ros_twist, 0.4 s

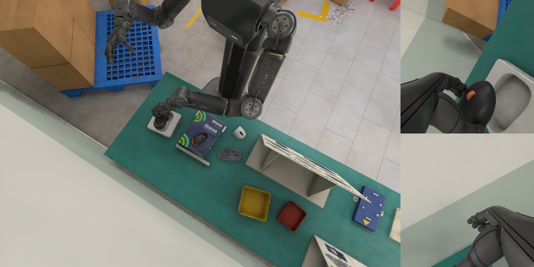R 510 -228 1133, 36 86 -36, 92 -38 3, 81, tips 13 -10 103, 18 89 104, 3 90 105, -11 90 102, -24 88 86. L 553 -28 879, 43 14 -89, -30 95 0, 50, tips 13 -10 104, 20 -74 105, 5 -72 105, -9 -36 47, -18 -35 42. Base. Camera 705 363 1776, -22 -20 -95, -65 76 -1

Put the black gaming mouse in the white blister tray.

right_twist: {linear: {x: 0.000, y: 0.000, z: 0.000}, angular: {x: 0.00, y: 0.00, z: 0.00}}
right_gripper: {position: 0.081}
right_thumb: {thumb_x: 0.000, thumb_y: 0.000, thumb_z: 0.000}
right_index: {index_x: 0.000, index_y: 0.000, index_z: 0.000}
right_middle: {middle_x: 0.000, middle_y: 0.000, middle_z: 0.000}
right_ring: {ring_x: 0.000, ring_y: 0.000, ring_z: 0.000}
right_little: {little_x: 0.000, little_y: 0.000, little_z: 0.000}
left_twist: {linear: {x: -0.001, y: -0.004, z: -0.014}, angular: {x: 0.01, y: 0.00, z: -0.02}}
left_gripper: {position: 0.035}
left_thumb: {thumb_x: 0.000, thumb_y: 0.000, thumb_z: 0.000}
left_index: {index_x: 0.000, index_y: 0.000, index_z: 0.000}
left_middle: {middle_x: 0.000, middle_y: 0.000, middle_z: 0.000}
left_ring: {ring_x: 0.000, ring_y: 0.000, ring_z: 0.000}
left_little: {little_x: 0.000, little_y: 0.000, little_z: 0.000}
cmd_vel: {linear: {x: 0.000, y: 0.000}, angular: {z: 0.000}}
